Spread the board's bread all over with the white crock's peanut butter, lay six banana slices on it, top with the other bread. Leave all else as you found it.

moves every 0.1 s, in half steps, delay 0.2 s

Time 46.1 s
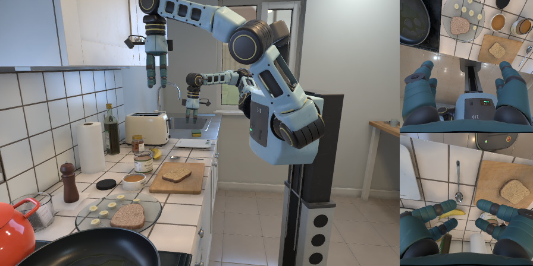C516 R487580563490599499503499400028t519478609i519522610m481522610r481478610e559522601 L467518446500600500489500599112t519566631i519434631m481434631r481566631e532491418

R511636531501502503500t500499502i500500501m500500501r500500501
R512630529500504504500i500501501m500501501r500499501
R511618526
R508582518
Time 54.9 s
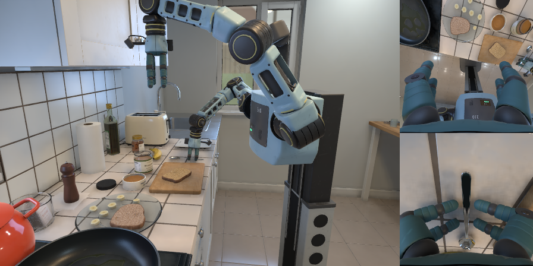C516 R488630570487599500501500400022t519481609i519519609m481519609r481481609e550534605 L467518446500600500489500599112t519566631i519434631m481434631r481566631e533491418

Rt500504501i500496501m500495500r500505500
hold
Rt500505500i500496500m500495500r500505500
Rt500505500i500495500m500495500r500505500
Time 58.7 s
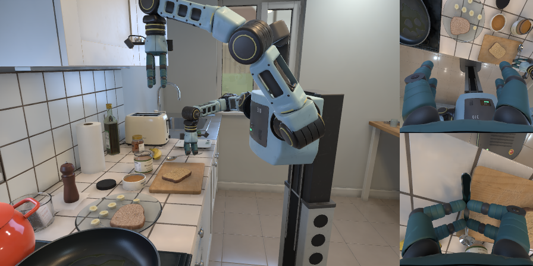C516 R486616547499600500519500402001t519492608i519509608m481508608r481492608e539560603 L467518446500600500489500599112t519566631i519434631m481434631r481566631e532491418

R442466374504480493500e368512395
R432468382504482493500e378476401
R422470391503484495500e389452402
R412476401502486496500e403438405
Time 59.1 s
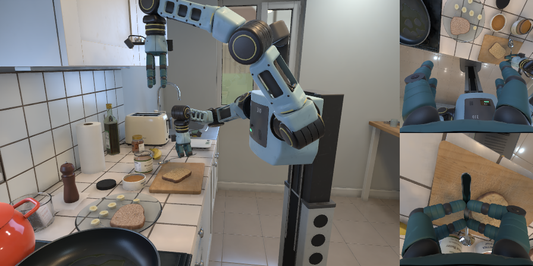C516 R479611526506600501530500405001t519492608i519509608m481508608r481492608e517574587 L467518446500600500489500599112t519566631i519434631m481434631r481566631e533491418

R401482413501488498500e417432406
R398498432500490500500e436446412
R404514451500492500500
R432516470
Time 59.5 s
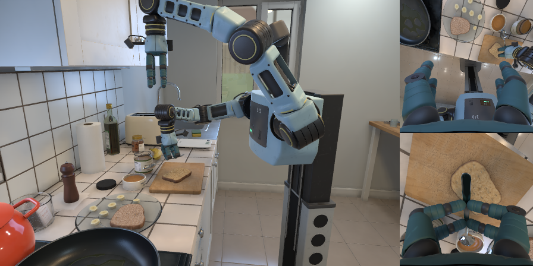C516 R465607510509599504538500408001t519492608i519509608m481508608r481492608e500566571 L467518446500600500489500599112t519566631i519434631m481434631r481566631e533491418

hold
R488506496
hold
hold
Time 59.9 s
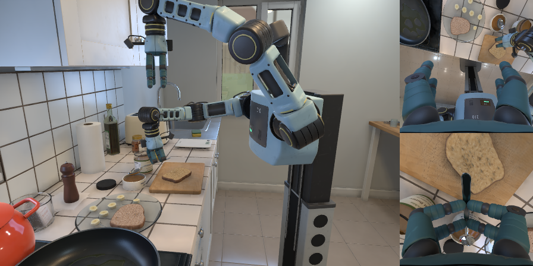C516 R453608503510599505542501409001t519492608i519509608m481508608r481492608e495562560 L467518446500600500489500599112t519566631i519434631m481434631r481566631e533491418

R502500501499500502500
R498508499
R496526498
R496538498
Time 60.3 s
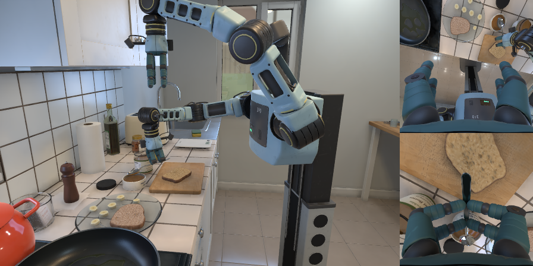C516 R452609503509599505541500409001t519492608i519509608m481508608r481492608e495562560 L467517446500600500489500599112t519566631i519434631m481434631r481566631e533491418

R496542498
R496532498
R496518498
R496508498
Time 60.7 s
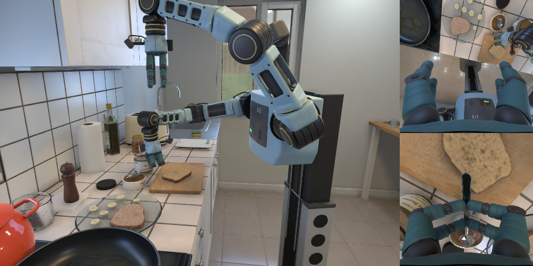C516 R451614503509599505541500409001t519492608i519509608m481508608r481492608e495564560 L467518446500600500489500599112t519566631i519434631m481434631r481566631e533491418

R495504497
R496490498
R501468498
R518456512500492500500
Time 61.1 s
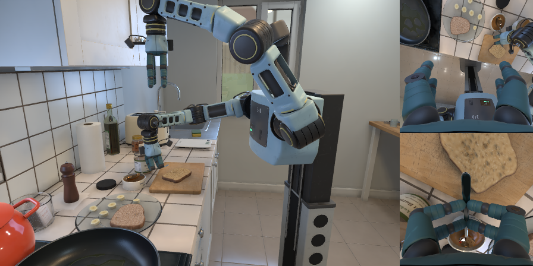C516 R450616503508600504542500409001t519491609i519508608m481507607r481492608e495565559 L467517446500600500489500599112t519566631i519434631m481434631r481566631e533491418

R545456535499476502500
R574470562498462504500
R592482583498456504500
R604492594499454502500
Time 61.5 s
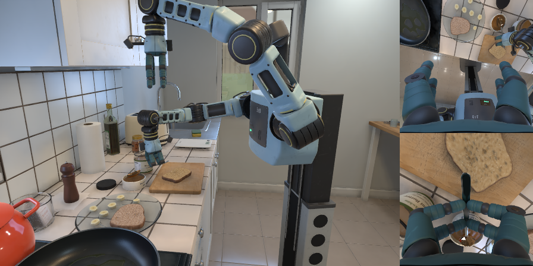C516 R452611504508600504545500411001t519491608i519508608m481507608r481492608e495563562 L467518446500600500489500599112t519566631i519434631m481434631r481566631e533491418

R608496599499454502500
R610500600498452499500
R610502600498452499500
R608510596498450499500
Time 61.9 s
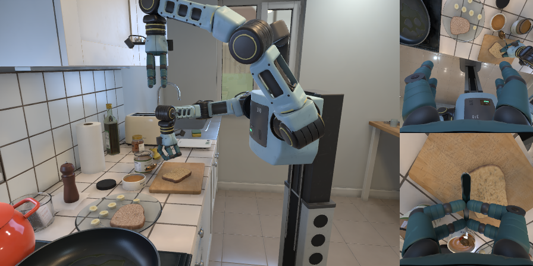C516 R467609518504600505565501424001t519491608i519508608m481507608r481492608e505562580 L467517446500600500489500599112t519566631i519434631m481434631r481566631e533491418

R601518590500446500500
R581518573500454500500
R551512545501470498500
R525506520
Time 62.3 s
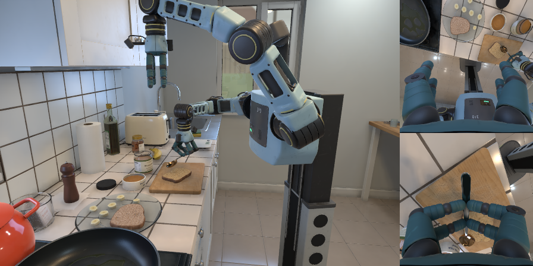C516 R483610534502600504583501445001t519491608i519508608m481507608r481492608e523558596 L467518446500600500489500599112t519566631i519434631m481434631r481566631e533491418

R509502505501494498500
hold
hold
hold
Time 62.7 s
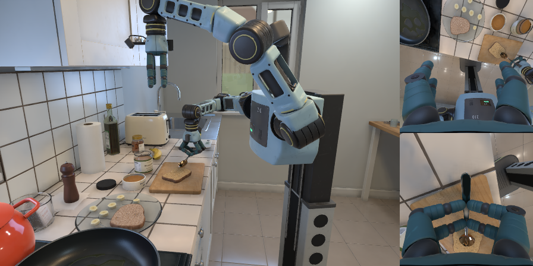C516 R489612540502600504590500456001t519491608i519508608m481507608r481492608e531555600 L467518446500600500489500599112t519566631i519434631m481434631r481566631e532491418

hold
hold
R501508498
R501518498
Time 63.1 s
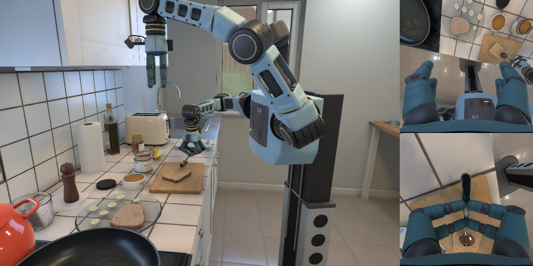C516 R489612540502600504590500457001t519491608i519508608m481507608r481492608e531555600 L467518446500600500489500599112t519566631i519434631m481434631r481566631e533491418

R502526496
R501526498
R489518503
R476510507
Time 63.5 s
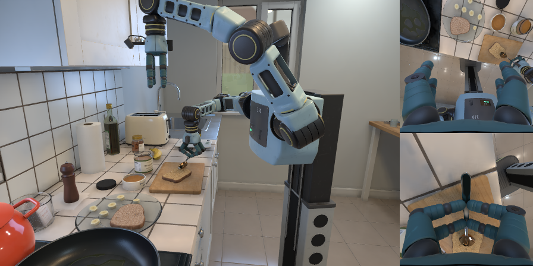C516 R489614540502600504590500457001t519491608i519508608m481507608r481492608e531556600 L467518446500600500489500599112t519566631i519434631m481434631r481566631e533491418

R467502503
R464500492
R467500478
R470500466
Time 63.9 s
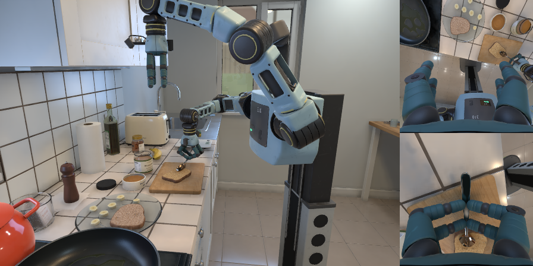C516 R486617540502600504590500457001t519491609i519508608m481507608r481492608e530557600 L467517446500600500489500599112t519566631i519434631m481434631r481566631e533491418

R473498461
R477498458
R481498456
R487496457
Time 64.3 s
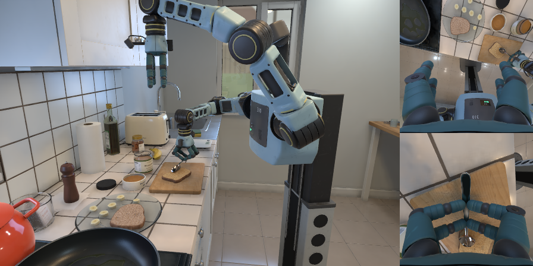C516 R481617536502600504590500457001t519491609i519508608m481507608r481492608e524560596 L467518446500600500489500599112t519566631i519434631m481434631r481566631e533491418

R493480467500502500500
R494460477500508500500
R479450471500524500500e466492475
R460452456502542501500e447494456
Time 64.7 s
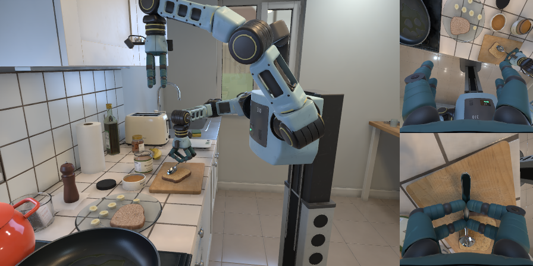C516 R478616530502600504590500457001t519491608i519508608m481507608r481492608e518562592 L467518446500600500489500599112t519566631i519434631m481434631r481566631e533491418

R439464436503556499500
R424476421503562499500
R416488410501562498500
R415494409501560498500
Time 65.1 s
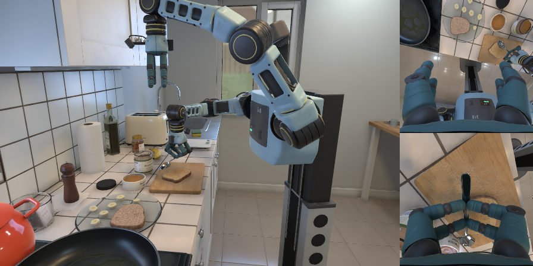C516 R472609524503600505581500441001t519491608i519508608m481507608r481492608e511561586 L467517446500600500489500599112t519566631i519434631m481434631r481566631e533491418

R417502413504558497500
R428506423504554497500
R450508444504538497500
R474504468500522500500
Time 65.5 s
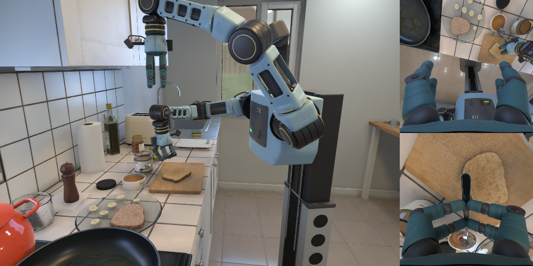C516 R459608510507600504556500417001t519491608i519508608m481507608r481492608e499563570 L467518446500600500489500599112t519566631i519434631m481434631r481566631e533491418

hold
hold
hold
hold
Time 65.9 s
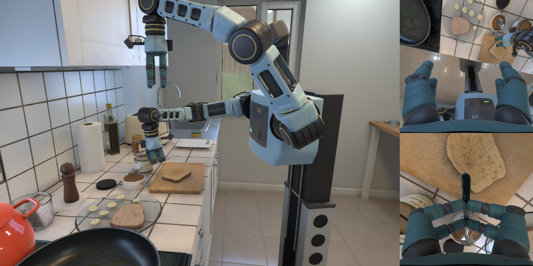C516 R452609503510599505542500409001t519491608i519508608m481507608r481492608e495563560 L467518446500600500489500599112t519566631i519434631m481434631r481566631e533491418

R498516499
R496534498
R495542497
R497538496
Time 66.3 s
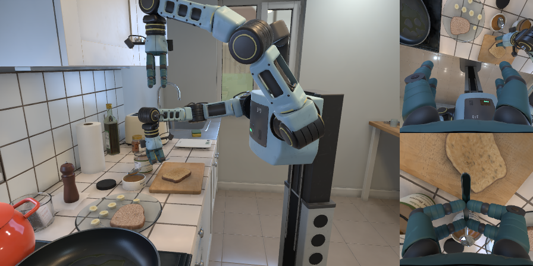C516 R452609503509599504541500409001t519491608i519508608m481507608r481492608e495563560 L467518446500600500489500599112t519566631i519434631m481434631r481566631e533491418

R496524495
R497512496
R496506495
R495500497
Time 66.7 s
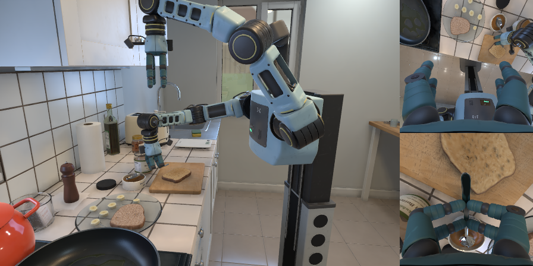C516 R451615503509599504541500409001t519491609i519508608m481507607r481492608e495565559 L467518446500600500489500599112t519566631i519434631m481434631r481566631e533491418

R498482499
R505464503501498498500
R525456518499486502500
R546462536498472504500
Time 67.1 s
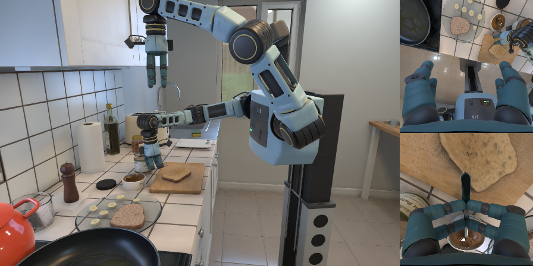C516 R450616503509600504541500409001t519491609i519508608m481507607r481492608e495565559 L467518446500600500489500599112t519566631i519434631m481434631r481566631e533491418

R573476559497462505500
R589488575498456504500
R598496584498456504500
R603502587499456502500
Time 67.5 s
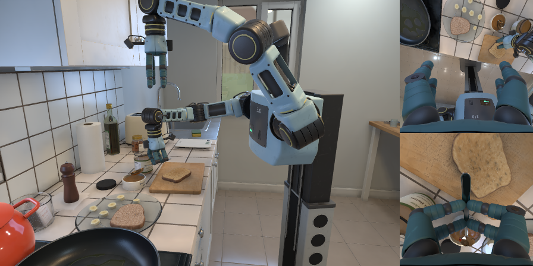C516 R455610507506600504552500414001t519491608i519508608m481507608r481492608e497563566 L467518446500600500489500599112t519566631i519434631m481434631r481566631e533491418

R603504587499458502500
R605506588500458500500
R605506588501456498500
R602508584501456498500
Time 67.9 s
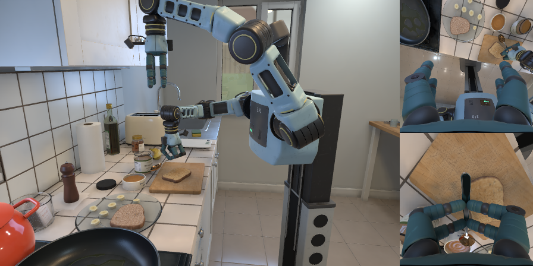C516 R470610521503600504570501429001t519491608i519508608m481507608r481492608e509563583 L467518446500600500489500599112t519566631i519434631m481434631r481566631e533491418

R587514571501460498500
R567522554501466498500
R542530532502476496500
R523536512
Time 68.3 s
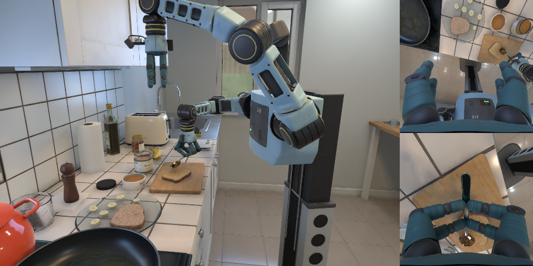C516 R486611534501600504585501448001t519491608i519508608m481507608r481492608e525558597 L467517446500600500489500599112t519566631i519434631m481434631r481566631e533491418

R519528494
R526516482
R523504469
R515500463
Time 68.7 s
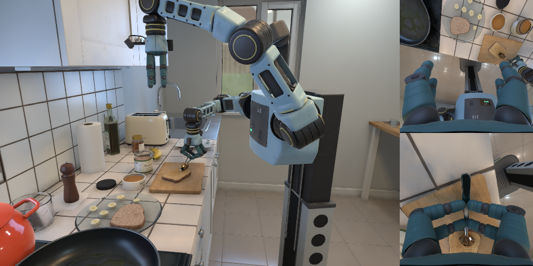C516 R491616538502600505590500457001t519491608i519508608m481507608r481492608e531557600 L467518446500600500489500599112t519566631i519434631m481434631r481566631e532491418

R500500457
R490500456
R481500456
R478498456
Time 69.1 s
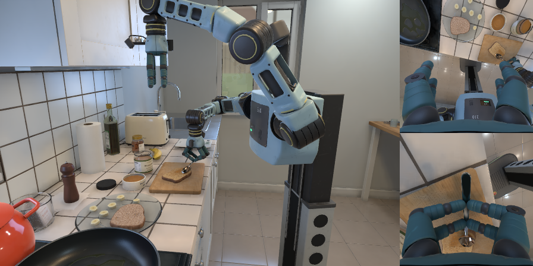C516 R494617533502600505590500457001t519491608i519508608m481507608r481492608e527559598 L467517446500600500489500599112t519566631i519434631m481434631r481566631e533491418

R474498459e454514467
R471496464
R477480474500504500500
R480464482500510500500
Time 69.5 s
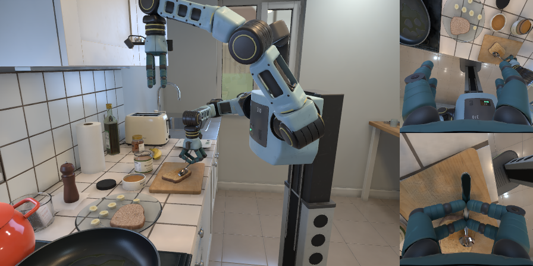C516 R490617526502600505590500457001t519491608i519508608m481507608r481492608e520563593 L467518446500600500489500599112t519566631i519434631m481434631r481566631e533491418

R462458473500528500500
R435462461502544501500
R409472445503556499500
R395478437503558499500
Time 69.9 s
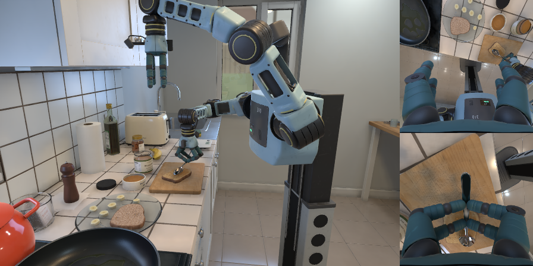C516 R486613523503600504588500452001t519491608i519508608m481507608r481492608e515562590 L467518446500600500489500599112t519566631i519434631m481434631r481566631e533491418

R388484434503558499500
R388488434503556499500
R393494436503556499500
R404500442504554497500
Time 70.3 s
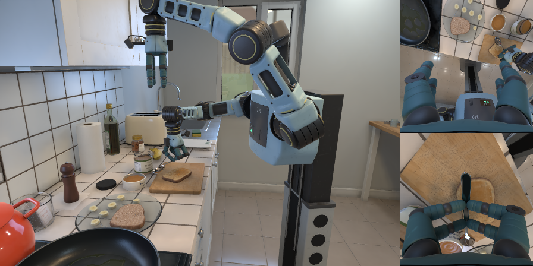C516 R470609514506600505569500428001t519491608i519508608m481507608r481492608e504564577 L467518446500600500489500599112t519566631i519434631m481434631r481566631e533491418

R434502458503540499500
hold
hold
hold
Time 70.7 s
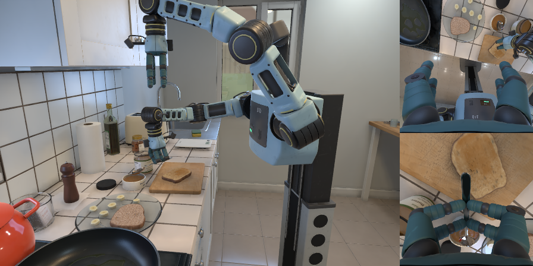C516 R454609504510599505545500411001t519491608i519508608m481507608r481492608e495564562 L467518446500600500489500599112t519566631i519434631m481434631r481566631e533491418

hold
R502498501499500502500
R500508500
R496526498
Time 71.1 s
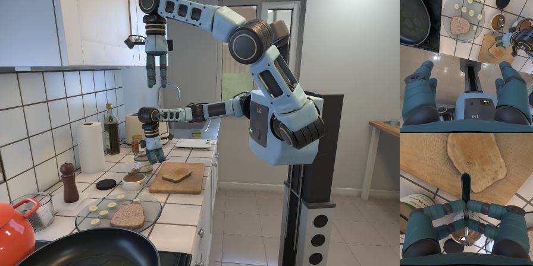C516 R452609503509599505542500409001t519491608i519508608m481507608r481492608e495563560 L467517446500600500489500599112t519566631i519434631m481434631r481566631e533491418

R495538497
R496540495
R496532495
R497518496
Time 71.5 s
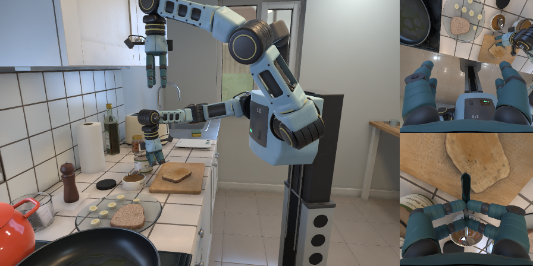C516 R452612503509599504542500409001t519491608i519508608m481507608r481492608e495565560 L467518446500600500489500599112t519566631i519434631m481434631r481566631e533491418

R497508496
R495504497
R496490498
R500468500
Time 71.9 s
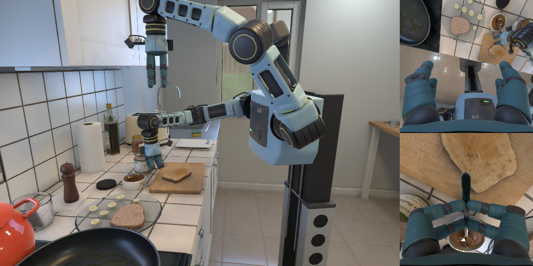C516 R451616503508600504542500409001t519491609i519508608m481507607r481492608e495566559 L467517446500600500489500599112t519566631i519434631m481434631r481566631e533491418

R518456509500490500500
R546456524498474504500
R575468542496454507500
R597482556496442507500
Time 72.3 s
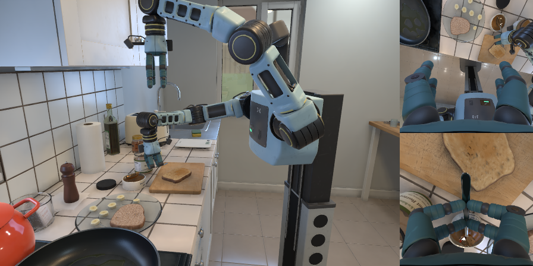C516 R450613503509600504543500409001t519491608i519508608m481507608r481492608e495565559 L467518446500600500489500599112t519566631i519434631m481434631r481566631e533491418

R606496561495434504500
R604504560497430501500
R591514551500432500500
R571524538501438498500
